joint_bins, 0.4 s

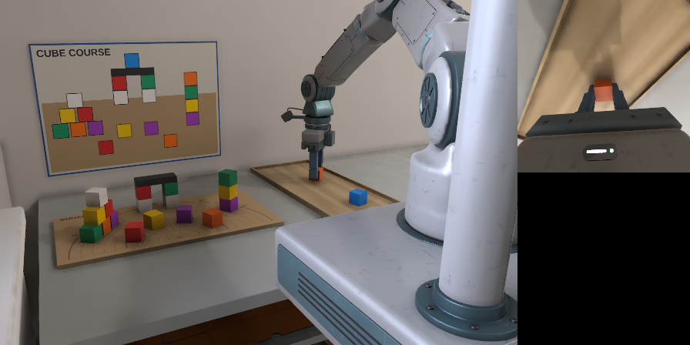R joints 31 64 28 72 -33 52 -35, 673 -169 31, 1 -1 -100, 64 -77 1, 29. Torso joints 536. Base. Camera -318 469 382, 87 -41 -29, -43 -90 -1

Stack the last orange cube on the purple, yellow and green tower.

113 98 127 170 134 115 161 1 128 128 128 128
